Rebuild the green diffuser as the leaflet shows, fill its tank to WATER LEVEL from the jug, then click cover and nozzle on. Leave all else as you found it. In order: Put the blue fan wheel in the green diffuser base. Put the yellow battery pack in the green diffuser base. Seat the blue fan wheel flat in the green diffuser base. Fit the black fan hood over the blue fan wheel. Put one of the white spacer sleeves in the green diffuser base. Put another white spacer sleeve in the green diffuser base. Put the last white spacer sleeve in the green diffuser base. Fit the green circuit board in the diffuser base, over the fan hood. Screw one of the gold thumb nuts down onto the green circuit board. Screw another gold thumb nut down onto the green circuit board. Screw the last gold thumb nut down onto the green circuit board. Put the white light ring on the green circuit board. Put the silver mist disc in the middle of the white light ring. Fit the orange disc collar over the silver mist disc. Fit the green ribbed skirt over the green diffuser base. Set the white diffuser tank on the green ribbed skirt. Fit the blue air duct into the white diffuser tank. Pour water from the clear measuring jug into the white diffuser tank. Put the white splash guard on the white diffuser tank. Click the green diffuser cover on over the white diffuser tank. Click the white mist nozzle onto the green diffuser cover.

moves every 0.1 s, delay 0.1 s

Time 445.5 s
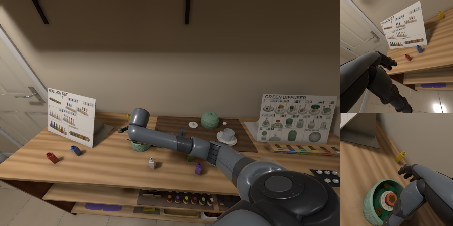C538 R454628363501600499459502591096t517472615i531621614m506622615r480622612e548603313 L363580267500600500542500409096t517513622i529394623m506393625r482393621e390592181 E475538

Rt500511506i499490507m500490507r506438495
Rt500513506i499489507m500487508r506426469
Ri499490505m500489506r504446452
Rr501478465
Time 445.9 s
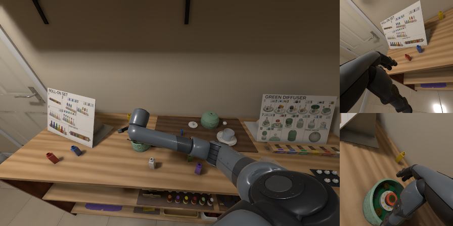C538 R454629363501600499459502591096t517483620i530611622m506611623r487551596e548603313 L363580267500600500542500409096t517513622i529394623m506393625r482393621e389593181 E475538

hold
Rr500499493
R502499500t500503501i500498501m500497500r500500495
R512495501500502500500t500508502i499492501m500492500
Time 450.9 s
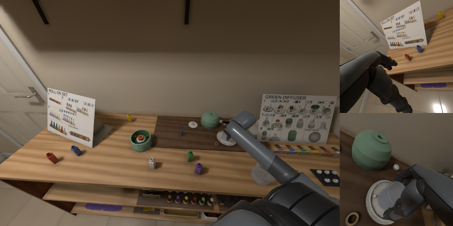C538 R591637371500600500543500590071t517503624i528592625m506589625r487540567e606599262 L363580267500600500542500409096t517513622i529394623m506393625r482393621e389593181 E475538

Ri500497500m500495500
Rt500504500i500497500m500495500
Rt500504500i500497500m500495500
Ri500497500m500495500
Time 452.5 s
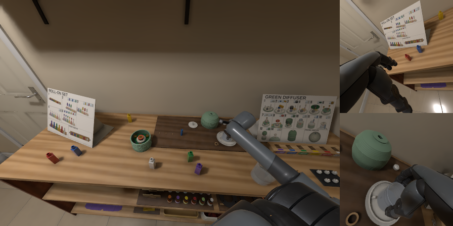C538 R591637371500600500543500590055t517509624i527581625m506581625r487541565e606599262 L363580267500600500542500409096t517513622i529394623m506393625r482393621e389593181 E475538

R500492500r500500497
R498482500r500500497e505493503
R493470500500497500500r500500497
R486461499500494500500
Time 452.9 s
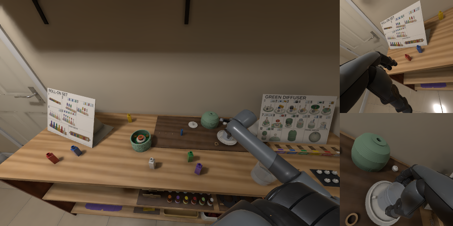C538 R591633371500600500543500590054t517510624i527580625m506581625r487540562e607598263 L363580267500600500542500409096t517513622i529394623m506393625r482393621e389593181 E475538

R473462499500489500500r500501497
R461468499499485500500
R452477499499483500500
R448486499500482500500r500501499e500493517
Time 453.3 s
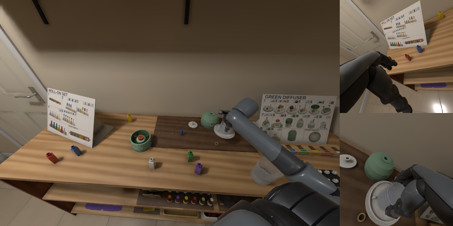C538 R577616371500600500525500597054t517510624i527580625m506581625r487541558e609593270 L363580267500600500542500409096t517513622i529394623m506393625r482393621e389592181 E475538

R447493498500482500500e498493518
R447496498499482501500
R447498498499482501500
R446500498500482501500
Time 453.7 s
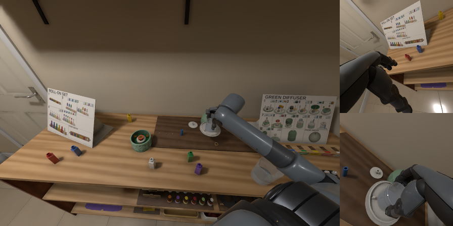C538 R553613370501600499497501600054t517510624i527580625m506581625r487542557e607591279 L363580267500600500542500409096t517513622i529394623m506393625r482393621e390593181 E475538

R445500498500483501500
R446500498500483501500
R446501498500483501500t502520498r500501499
R446501498500483501500
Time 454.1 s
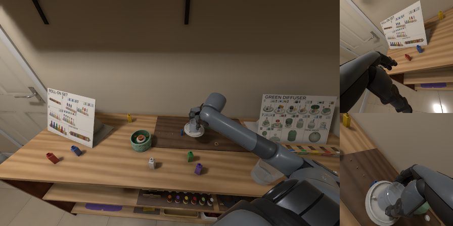C538 R532613369501600500474501597054t517510624i527580625m506581625r487542557e603591287 L363580267500600500542500409096t517513622i529394623m506393625r482393621e390593181 E475538

R447500499500483501500
R446500498500482501500
R446500498500483501500
R445500498500483501500
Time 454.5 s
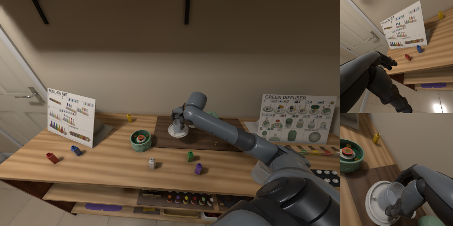C538 R505614368501600500446501584054t517510624i527580625m506581625r486543556e589592303 L363580267500600500542500409096t517513622i529394623m506393625r482393621e390593181 E475538

R445500498500482501500
R445500497500482501500
R446501497500483501500
R446501498500483502500
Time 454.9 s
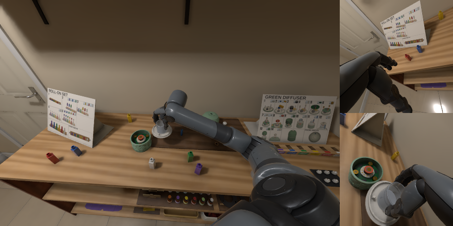C538 R481614367502600500426501567054t517510624i527580625m506581625r486543556e573593313 L363580267500600500542500409096t517513622i529394623m506393625r482393621e390593181 E475538

R447503498500483502500
R450505498500484501500
R460507498500487501500
R472508498500491501500
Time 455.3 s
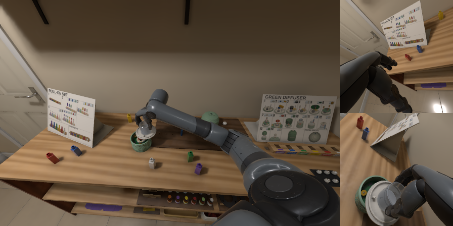C538 R459615366501600500411501546054t517510624i527580625m506581625r486543556e557592319 L363580267500600500542500409096t517513622i529394623m506393625r482393621e390593181 E475538

R486506499500495501500
hold
hold
hold
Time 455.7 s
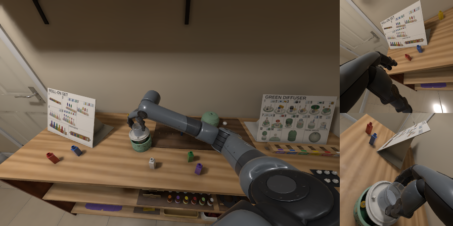C538 R453618366501600499409501540054t517510624i527580625m506581625r486543556e554592320 L363580267500600500542500409096t517513622i529394623m506393625r482393621e390593181 E475538

R501500497500500498500
R502501494499500496500
R503502493498500496500
R503503494498500497500
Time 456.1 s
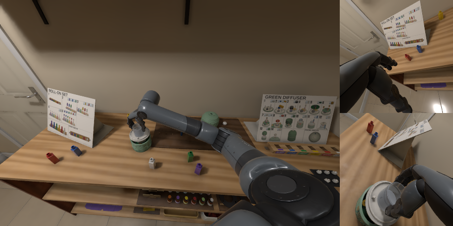C538 R454618364504600499409504540054t517510624i527580625m506581625r486543556e554592320 L363580267500600500542500409096t517513622i529394623m506393625r482393621e390593181 E475538

R502503497499500498500
R500503499
R500503499
R500502500
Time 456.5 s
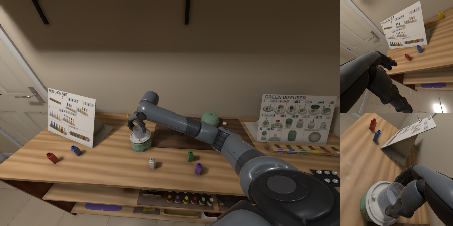C538 R455619363507600497409507540054t517510624i527580625m506581625r486543556e554592320 L363580267500600500542500409096t517513622i529394623m506393625r482393621e390593181 E475538

R499501500
R498501500
R498501501
R499501501501500501500
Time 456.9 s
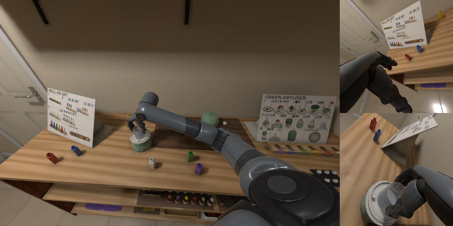C538 R454620363507600497409507540054t517510624i527580625m506581625r486543556e553592320 L363580267500600500542500409096t517513622i529394623m506393625r482393621e390593181 E475538

R500501500501500502500
R501501499501500502500
R502501499501500502500
R502501499501500503500
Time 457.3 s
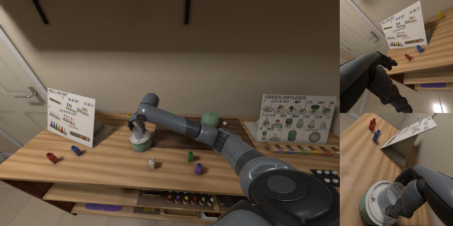C538 R454621363504600499409504540054t517510624i527580625m506581625r486543556e555593319 L363580267500600500542500409096t517513622i529394623m506393625r482393621e390593181 E475538

R501501499
R502501500501500501500
R501502500
R501503500
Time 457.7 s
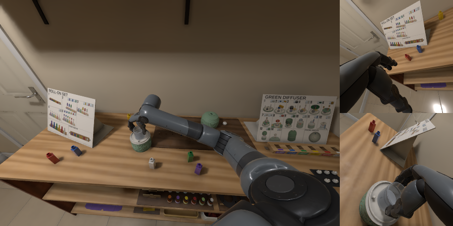C538 R455621363502600500409502540054t517510624i527580625m506581625r486543556e556594318 L363580267500600500542500409096t517513622i529394623m506393625r482393621e390593181 E475538

hold
R501502500
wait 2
Rt501510499i500495499m500495499
Rt499500500i500499500m500499500
Rt500499500i500501500m500501500
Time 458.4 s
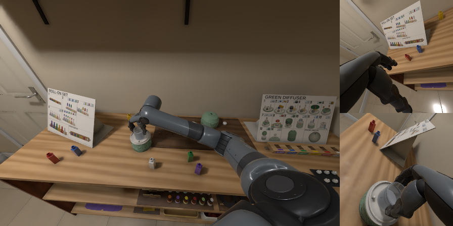C538 R455622363501600500409501540055t517509624i527580624m506581624r486543556e557595318 L363580267500600500542500409096t517513622i529394623m506393625r482393621e390593181 E475538

Rt500499500i500502500m500502500
Rt500499500i500502500m500502500
R500500500t500498500i500503500m500503500
Rt500495500i501507500m500507500r500499504
Rt500497500m500506500r500497506
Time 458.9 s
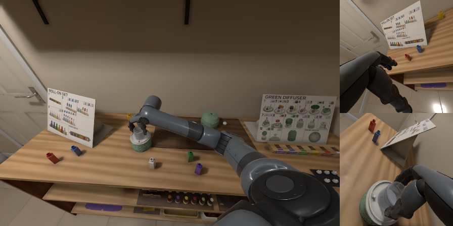C538 R455622363502600500409501540061t517506624i527584625m506584624r486543556e557595318 L363580267500600500542500409096t517513622i529394623m506393625r482393621e390593181 E475538

Rt500499500r500497507
Ri500501500m500501500r500499505
Rr500500504
hold
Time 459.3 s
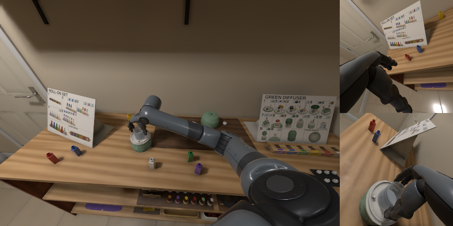C538 R455622363502600500409501540069t517504624i527589625m506589624r487540564e557595318 L363580267500600500542500409096t517513622i529394623m506393625r482393621e390593181 E475538

Rr500500502
hold
R500496500
R500490500
R500482500
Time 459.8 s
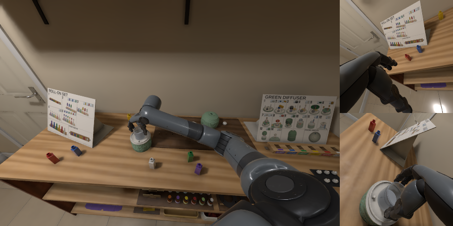C538 R455621363502600500409501540069t517504624i527589625m506589624r487540566e556594319 L363580267500600500542500409096t517513622i529394623m506393625r482393621e390593181 E475538

R501476500
R501479500
R501489500
R500497500
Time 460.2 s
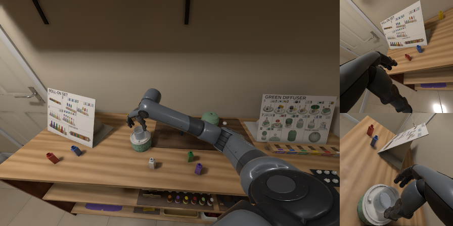C538 R455613363501600500409501540069t517504624i527589625m506589624r487540566e556591320 L363580267500600500542500409096t517513622i529394623m506393625r482393621e390593181 E475538

hold
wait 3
Rt500498500i500502501m500495499
Rt500493500i501508501m500478491
Rt500487499i501512500m500459470
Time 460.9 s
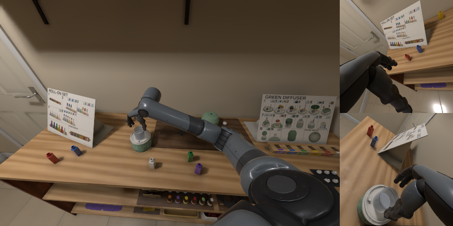C538 R455612363502600500409501540069t517504624i527590625m506588624r487540566e556591320 L363580267500600500542500409096t517513622i529394623m506393625r482393621e390593181 E475538

Rt500486498i501513498m500463457
Rt500490498m500479462
hold
hold
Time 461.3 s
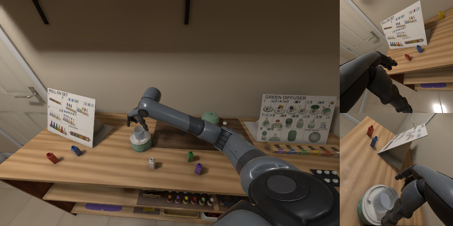C538 R455612363501600500409501540070t517488622i529605624m506544579r487540566e556591320 L363580267500600500542500409096t517513622i529394623m506393625r482393621e390593181 E475538

Rm500500498
hold
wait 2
R511494504500500501500t500510502i499492502
R524490508500499501500t500515501i498486501
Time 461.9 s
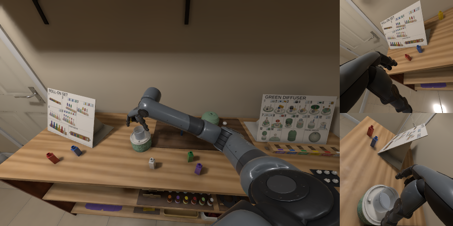C538 R455612363501600500408501540071t517488622i529605624m506544575r487540567e557591320 L363580267500600500542500409096t517513622i529394623m506393625r482393621e390593181 E475538

R537490512500497501500t500516497i498485499
R546493515500497501500t500512493i499489495
R549495516500497501500t500512486i499490488
R550497517500497501500t500512487i499488486
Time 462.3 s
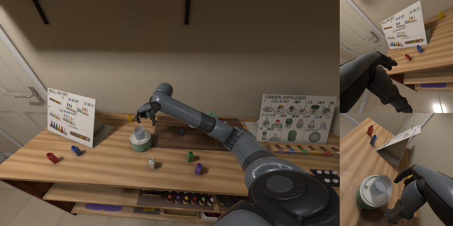C538 R473608369499600501407499537042t517507619i527587622m506544575r487540567e571589317 L363580267500600500542500409096t517513622i529394623m506393625r482393621e390593181 E475538

R549499516500497501500t500511491i499489489
R550501516500497501500t500510496i499490495
R549505516500497501500t500505499i499491499
R548509516500497501500t500503500i499495500
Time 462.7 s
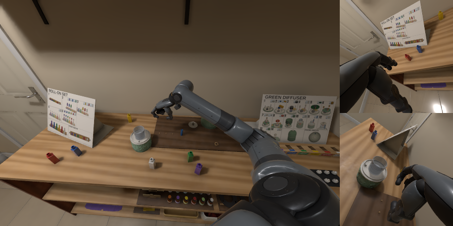C538 R495608376497600501406497533021t517521607i526572609m506544575r487540566e584587311 L363580267500600500542500409096t517513622i529394623m506393625r482393621e390593181 E475538

R546516516500497501500i500497500
R543524515500497500500t500501500
R534533511500497500500t500502500i500499500
R524538508500498500500t501500500i500499500
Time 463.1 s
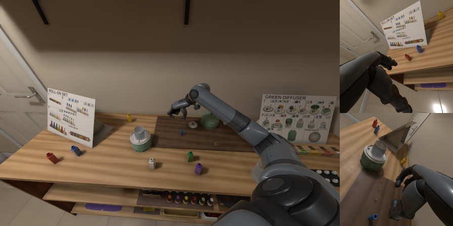C538 R514617383496600502404496528017t517523608i526568609m506544575r487540567e590588306 L363580267500600500542500409096t517513622i529394623m506393625r482393621e389593181 E475538

R514536504500499500500t501504499i500495498m500500498r500500499
R506528501t500501500i500499500m500499500r500500501
R501514500t500505499i500496499m500500498r500500499
R500505500t499500500i500502501m500500501r500500501
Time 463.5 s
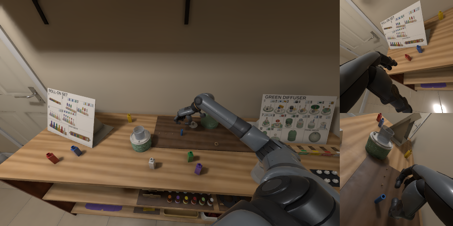C538 R519630384495600501404495526013t518525607i526565608m506544574r487540566e590591303 L363580267500600500542500409096t517513622i529394623m506393625r482393621e389593181 E475538

Ri500502501
hold
R500500499
R500503497
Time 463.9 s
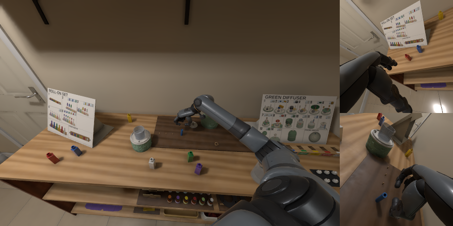C538 R519632385496600501404495527013t517526607i526567609m506544575r487540567e590591303 L363580267500600500542500409096t517513622i529394623m506393625r482393621e390593181 E475538

R500508495
R499515493
R499519493
R500518495
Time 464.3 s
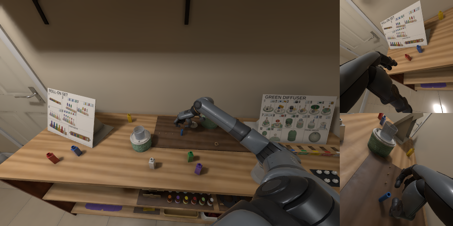C538 R519636382496600501404495527013t517526607i526567609m506544575r487540567e591593301 L363580267500600500542500409096t517513622i529394623m506393625r482393621e390593181 E475538

R500513499e501501499
R500508500
hold
hold
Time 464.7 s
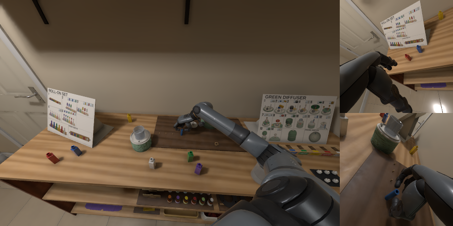C538 R519641381496600501404495527013t517526607i526567609m506544575r487540567e591594301 L363580267500600500542500409096t517513622i529394623m506393625r482393621e389592181 E475538

hold
Rt500504501i499495500
hold
Rt500504500i499495499
Rt500503500i499495500
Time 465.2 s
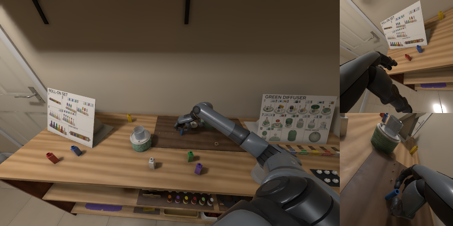C538 R519641381496600501404495527008t517529608i525562609m506544575r487540567e591594301 L363580267500600500542500409096t517513622i529394623m506393625r482393621e389592181 E475538

Ri499495500
Rt500502500i499495500
Rt500502500i499495500
Rt501500499i500499499r500500499
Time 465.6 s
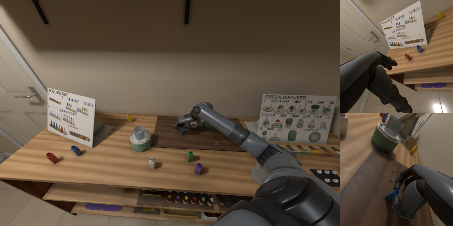C538 R519641381496600501404495527003t517531608i525557610m506544575r487540567e591594301 L363580267500600500542500409096t517513622i529394623m506393625r482393621e389592181 E475538

Rt501502498i500497498m500500498r500500498
Rt501505497i500496496m500500497r500500497
Rr500500497
Rt501506498i500494498m500500497r500500497
